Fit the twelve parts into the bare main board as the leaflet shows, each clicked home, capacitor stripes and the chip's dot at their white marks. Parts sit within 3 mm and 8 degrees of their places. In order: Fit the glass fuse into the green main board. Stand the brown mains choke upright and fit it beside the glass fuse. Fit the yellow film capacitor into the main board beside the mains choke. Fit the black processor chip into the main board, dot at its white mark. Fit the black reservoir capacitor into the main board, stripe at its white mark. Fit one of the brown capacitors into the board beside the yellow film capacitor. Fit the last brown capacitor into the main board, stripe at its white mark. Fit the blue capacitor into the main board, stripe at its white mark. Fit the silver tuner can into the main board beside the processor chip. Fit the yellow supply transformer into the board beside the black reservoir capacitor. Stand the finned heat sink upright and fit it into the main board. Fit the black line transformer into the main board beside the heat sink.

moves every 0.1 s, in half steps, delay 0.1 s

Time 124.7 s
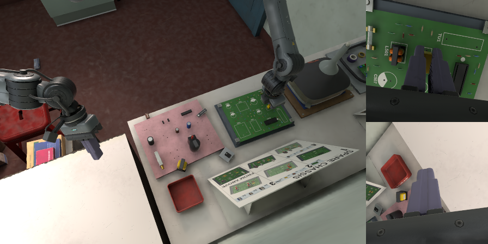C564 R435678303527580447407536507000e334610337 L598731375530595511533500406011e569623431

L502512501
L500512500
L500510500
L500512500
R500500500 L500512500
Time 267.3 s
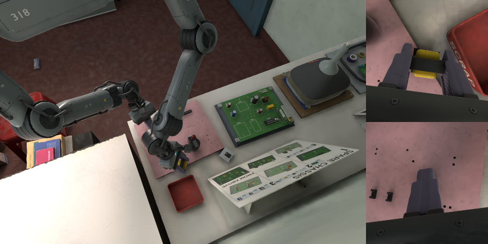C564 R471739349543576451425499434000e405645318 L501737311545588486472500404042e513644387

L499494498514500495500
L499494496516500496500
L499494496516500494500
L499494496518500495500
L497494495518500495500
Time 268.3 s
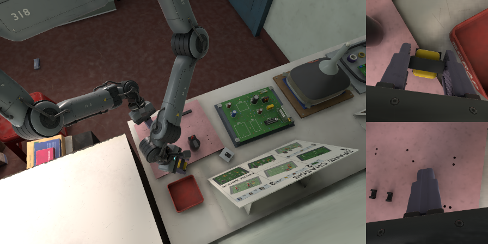C564 R471739349543576450425499434000e405645318 L501737311548587499473514405045e506645383

L496492491514500495500
L496494491512502495500
L496494491514502495500
L496494491514500495500
L496492491514500495500
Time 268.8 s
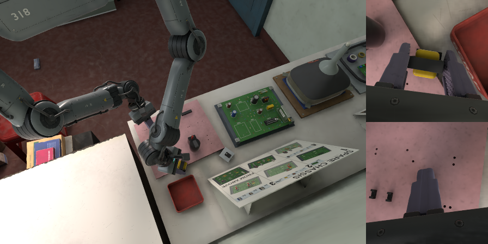C564 R471739349542576450425499434000e405645318 L501737311550587503472520406046e504645381

hold
L496492491511500497500
hold
hold
L496494491496500501500
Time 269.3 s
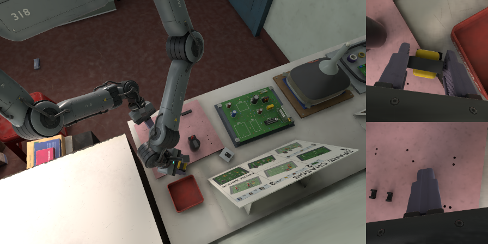C564 R471739349543576450425499434000e405645318 L501737311551586506473523407047e503645380

L498496493484500504500
L497500495480500505500
L498504499478500506490
L498506501478500506490
L499506504482500505490
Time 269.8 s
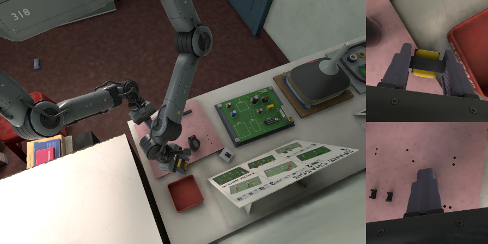C564 R471739349543576451425499434000e404645318 L501736311547588492472506404042e510644386

L499504504482500505490
L499504504481500507490
L499504504483500508500
L499504504484498506500
L501504502486498506500
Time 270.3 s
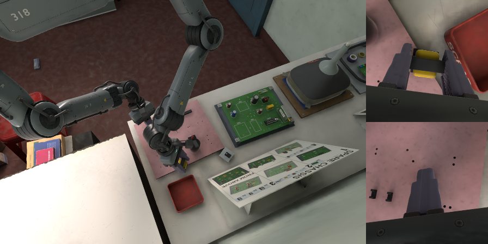C564 R471739349543576451425499434000e404645318 L501736312543587478472490405042e518641390

L501504502488500507500
L501504502488500507500
L501504502488500507500
L501504502488500505500
L504504501488500505500
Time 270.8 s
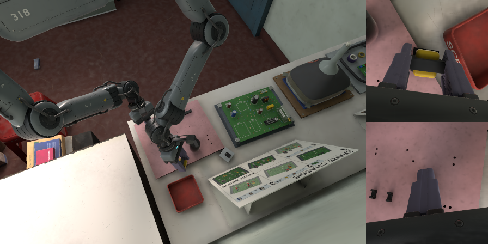C564 R471739349543576451425499434000e405645318 L501736312541586470472480406042e522639391

hold
hold
L503504497495508503500
L501502496495516503500
L502500494499518502500
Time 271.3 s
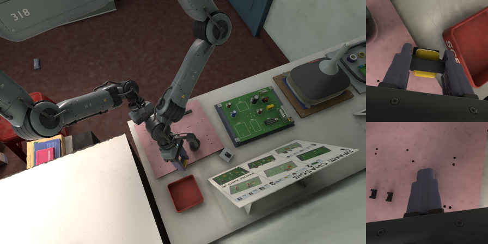C564 R471739349543576451425499434000e405645318 L500735313539586466470477407042e524638392

L504500493502516501500
L504500493507510498500
L504500493511504497500
L505500495511502497500
L505498495510502494500
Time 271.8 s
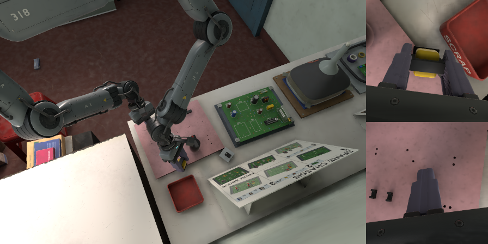C564 R471739349543576451425499434000e405645318 L499736312537587469460485410042e523638391

L505498495512502493500
L504496495513502491500
L504496495513504491500
L504496493514504494500
L502494494514504494500
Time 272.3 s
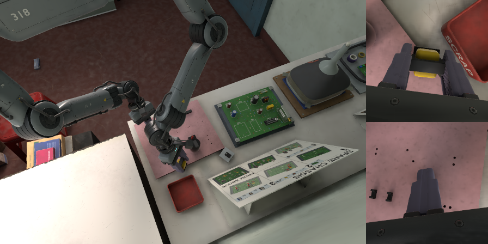C564 R471739349543576451425499434000e405645318 L500736312540588475461492408042e520640389

L502494494510506492500
hold
hold
hold
R499516502502486494500 L502494501496500499500
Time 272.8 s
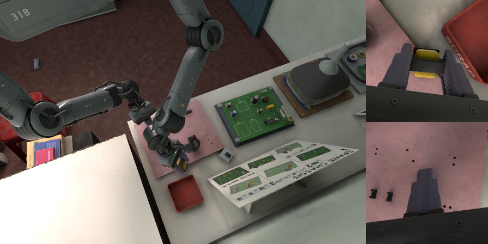C564 R471739349543576451425499434000e405645318 L500736311542589480460498408042e517641388

R501514502500474485500e504492485 L501496502488498505500
R503514505500468485500e503494488 L503496505481498507500
R504516507500468485500e493500494 L502496507477496508500
R504516509502468486500e471514500 L502496507478496511500
R502514509500468485500e456522501 L504496507478496511500
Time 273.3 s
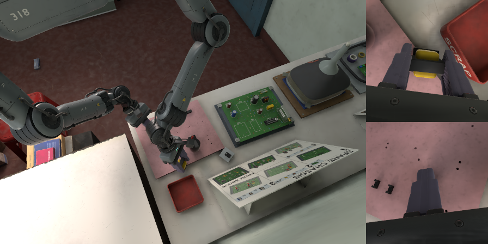C564 R471739350561569461441506419000e406643315 L500735312538587470462485409042e523638390

R495514503499468487500e455518498 L504496507478494511500
R499514504501470488500e462512494 L506496508476494510500
R500514500502482494500e476508496 L508496508477494508500
R496514499500494500500 L508498508479494509500
L508498508479494507500
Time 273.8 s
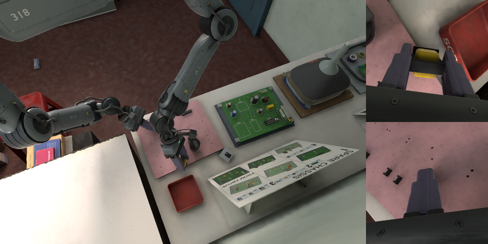C564 R472739351578559478464512407000e398646313 L500735313534583456469466411042e528635394

L508498508481494507500
L508498508482496505500
L508498508482496505500
L508500508484498506500
L507500506484500504500
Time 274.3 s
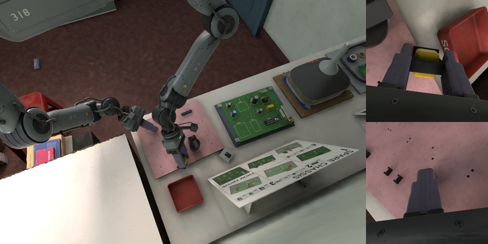C564 R472739352578559478465513407000e397646314 L501734315532577445475451417042e529634396

L507500506491500502500
hold
hold
R496516499 L507500504493496502500
R496518499e486506505 L507500506487492503500
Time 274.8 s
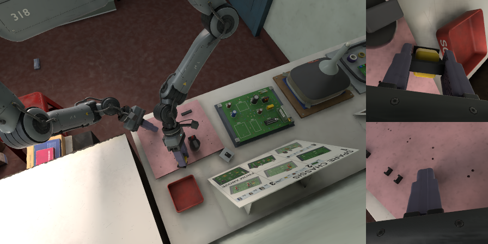C564 R472739352578559478465513407000e397646314 L501734315530574440477445420042e529634397

L507498506487492503500
R494520498 L507498506487492501500
L507498506487492503500
L507498506487494503500
L507496506489496501500
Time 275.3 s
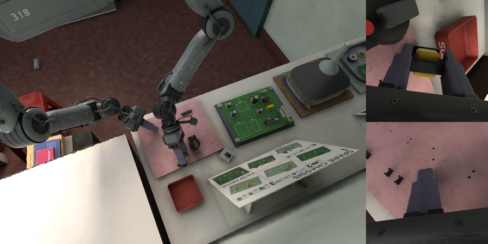C564 R472739352578558478465513407000e396647314 L501734317533568434484435426042e527637398

L507492504494498500500
L505492504
hold
L495500503
hold
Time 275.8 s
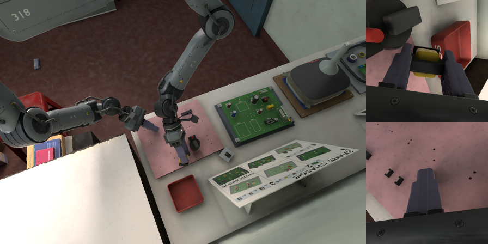C564 R473739352578558478465513407000e396647314 L502733317533564431486431429042e526637399

hold
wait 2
L498502501
L497502503
hold
L498500501
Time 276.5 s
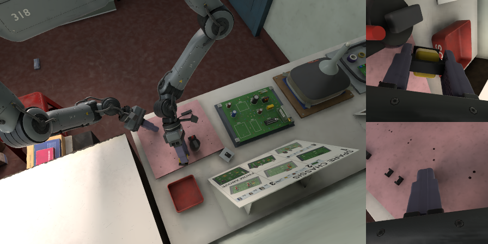C564 R473739352578558478465513407000e396647314 L502733317533564431486431429042e526637399

hold
hold
R490492499500498506500e484498483 L497490497512504503500
R490460499e468496466 L496478493524506504500
R503422497503502503500e462492458 L499466489534508503500
R501406498503504503500e455492461 L503462490543510501500e531472515
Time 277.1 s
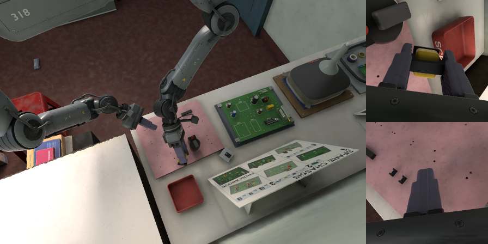C564 R471733352577560479465512407000e393647311 L501730317530573439485440421042e530634399

R493420496511512507500e447500475 L502462492543510501500e507496527
R484446491522522512500e441506490 L501462498542510499500e479522530
R480466490526528511500e446508502 L504462501540510496500e459538522
R482484491528530510500 L510462503538510496500
R480496488529532508500 L520460510539512494500
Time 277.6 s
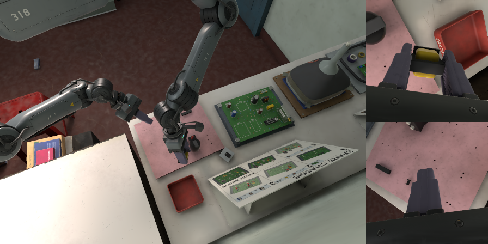C564 R468716350567570477448523418000e378647305 L502719315527591468476474406042e530635405

R477496477531536506500 L544458529534518491500
R470492465532538505500 L563460550527526491500
R466488451530542504500 L576474564518530495500
R462486434528542504500 L577488569509530496500
R456484419524542502500 L576494571505532497500
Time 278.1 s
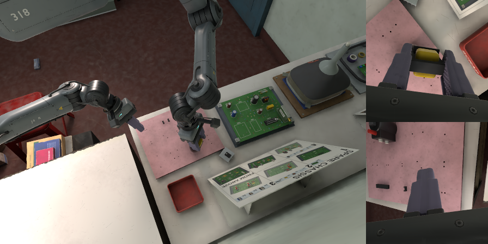C564 R460714340555581477422540452000e364646304 L517710327528595484455499411042e520643410

R448480409520540503500 L572498569502532501500
R445476406514534504500 L570500569499532502500
R442474408508530502500 L570500569499532502500
R441472411504526501500 L572500569500530500500
R441470413499524502500 L571498567498530499500
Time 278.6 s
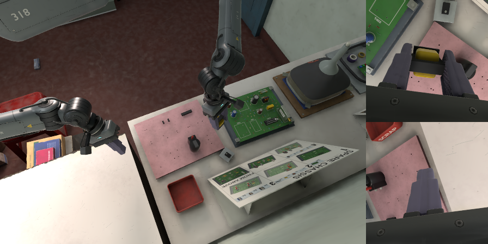C564 R445707315544585472410542487000e342639300 L537709346523595478430500429042e539621431

R439466413497522503500 L570500569500532500500
R440464415497518503500 L572500569500532500500
R443460420495516503500 L570500569500532500500
R445456427491514502500 L570506569500530500500
R447456436491510504500 L569520566500528500500
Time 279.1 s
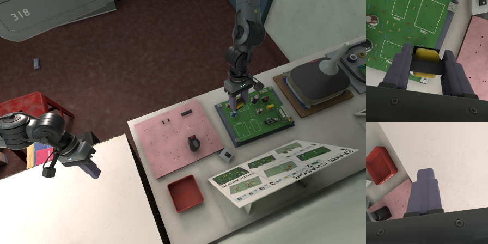C564 R428696292536585462408540502000e325625296 L557709365515595472412500453042e546599445

R450454439491508504500 L559538558500526500500
R453454444491508504500 L534562534500516500500
R458458449491506504500 L511576513500506500500
R461460452491504504500 L499560504
R466464458491504504500 L500534500
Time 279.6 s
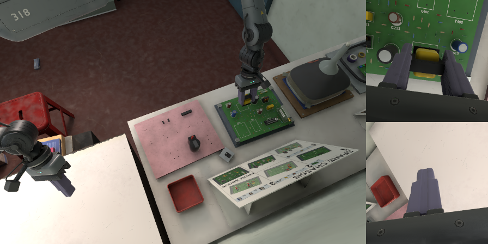C564 R415684277531582452407538505000e314610293 L567724375509595470405499468042e545601445

R472470465493504502500 L504518501
R478478473495504503500 L502512501
R487488486 L498506499
hold
hold
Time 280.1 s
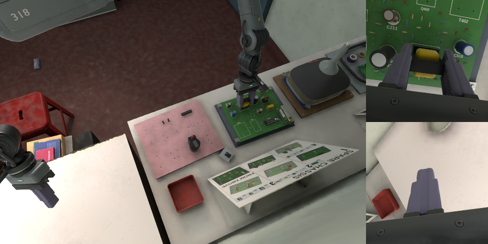C564 R409678270527580447407536506000e310601291 L567728375510595470405500468042e543606444

hold
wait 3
L502500499
L502498499
L502498499
hold
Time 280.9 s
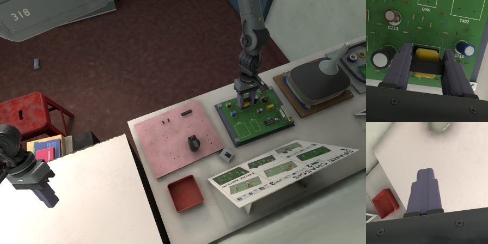C564 R409678270527581447407536506000e310601291 L567728375510595470405500468042e543606444

hold
hold
L498506501
L498510501
L498512501
L498510499
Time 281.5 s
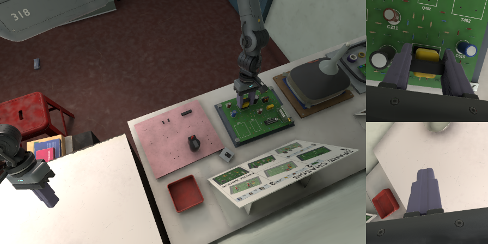C564 R409678270527581447407536506000e310601291 L567730375510595470405500468042e543607443

L500508500498500499500
L500508500
hold
L500502500
hold
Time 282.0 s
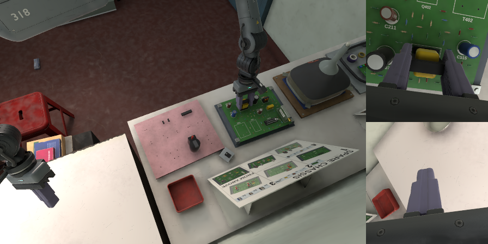C564 R409678270527581447407536506000e310601291 L567732375510595469405500468042e542608443

hold
L498504499
L496510501
L493514502
L493516502
L491516502
L491514502
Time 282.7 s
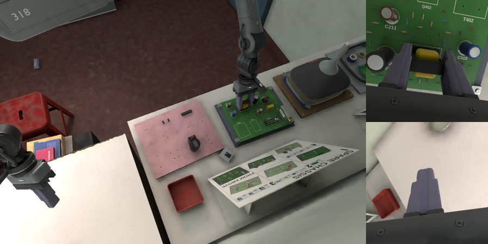C564 R410678270527580447407536506000e310601291 L567732375510595469405500468042e542609443

L493510502
L496506501
hold
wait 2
L496500501
L496498501502500501512
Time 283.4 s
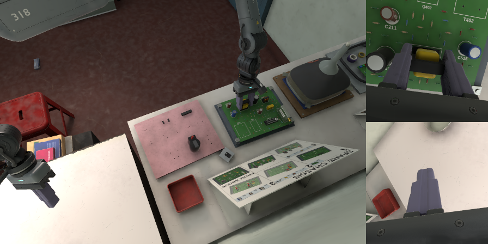C564 R409678270527580447407536506000e310601291 L567732375510595469405500468041e542609443

hold
hold
hold
hold
hold
L500496500
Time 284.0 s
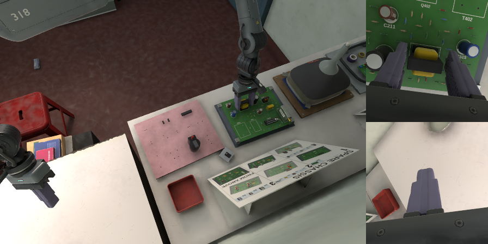C564 R409678270527581447407536506000e310601291 L567732375510595470405500468053e542608443

L500476500
L501454498
L501432490498492501500
L496422476494482507506
L490450452488464513500
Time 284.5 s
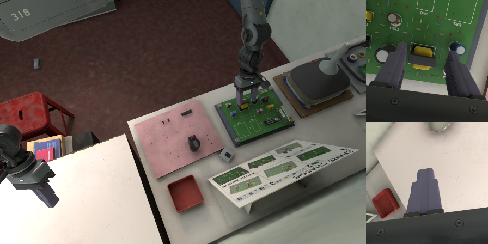C564 R409678270527581447407536506000e310601291 L567720374511594469407498463053e545601445

L486484428483446518511
L483502417478438519500
L488506416477438516503
L490506423477438515500e475562487
L489504427477436515500
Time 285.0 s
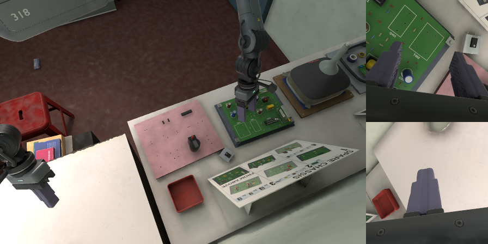C564 R409678270527581447407536506000e310601291 L563716354515590458440475424067e543607443

L487502434480436519500
L491500444482438522500
L491498448479440523500
L490500452477440523500
L492498454478438521500
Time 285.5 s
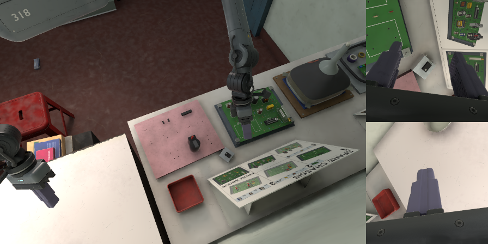C564 R409678270527581447407536506000e310602291 L560716337524585453499452412067e536622438

L493498459478438521500
L493500465480438521500
L491502473482438522500
L490502476483440524500
L489504480482440526500
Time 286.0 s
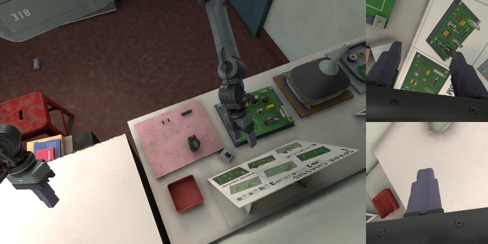C564 R409678270527581447407536506000e310602291 L558717327535582455557443440067e525635434

L491504481481440526500
L488504482479440525500
L488504484479440523500
L487506488482440522500
L483510495485438525500
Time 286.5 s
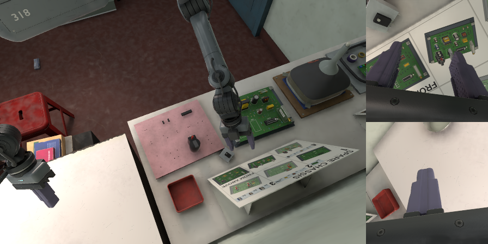C564 R409678270527581447407536506000e310602291 L555718322539583461590456495067e511645428

L479514501489438526500
L479514502491438526500
L477514502486438527500
L477516500482440526500
R500500500 L477522502482442522500
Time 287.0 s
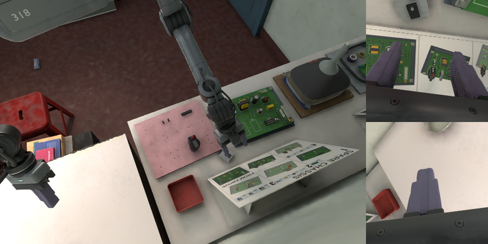C564 R409678270527580447407536506000e310602291 L549721322536589472583483553067e495653419

L481540501483452516500
L487560501487466511500
L496554501493482504500
L499536498
L501522498
